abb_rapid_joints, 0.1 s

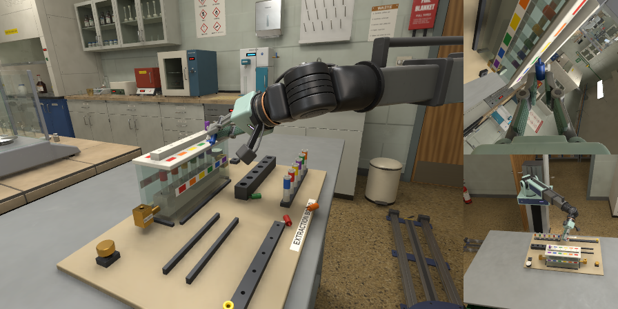R joints -45 89 109 109 -63 -62 -57, 734 422 1062, 88 -23 -40, 46 61 65, 12. Torso joints 677. Base. Camera 457 888 1193, 44 -84 -32, -89 -45 -3
MoveAbsJ [-44.5,89.0,108.7,108.7,-63.3,-61.7,-57.2], vmax, fine, tool0;
g_MoveTo 11.6;
Set_torso [676.6];
Set_base [0.0,0.0,0.0];

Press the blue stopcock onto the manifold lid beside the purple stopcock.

MoveAbsJ [-41.2,86.2,110.1,110.1,-80.2,-55.5,-73.5], vmax, fine, tool0;
g_MoveTo 0.0;
Set_base [0.0,-0.2,0.0];
